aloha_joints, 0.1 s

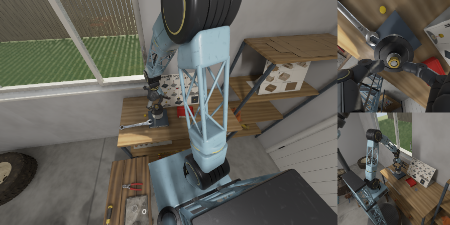R joints -8 20 1 123 -1 37 68, 575 83 187, -1 0 -100, 53 -84 0, 36, tips 0 -31 158, 30 124 157, 0 28 160, -30 122 160. Torso joints 531. Camera 10 179 854, 57 -20 -80, -33 -94 0
[-0.140, 0.348, 0.023, 2.147, -0.014, 0.652, 1.179, 0.24, 0.000, -0.031, 0.158, 0.030, 0.124, 0.157, 0.000, 0.028, 0.160, -0.030, 0.122, 0.160, 0.531]

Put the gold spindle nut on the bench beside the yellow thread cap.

[-0.140, 0.348, 0.023, 2.148, -0.014, 0.652, 1.178, 0.19, 0.000, -0.026, 0.158, 0.030, 0.125, 0.157, 0.000, 0.023, 0.160, -0.030, 0.125, 0.157, 0.531]
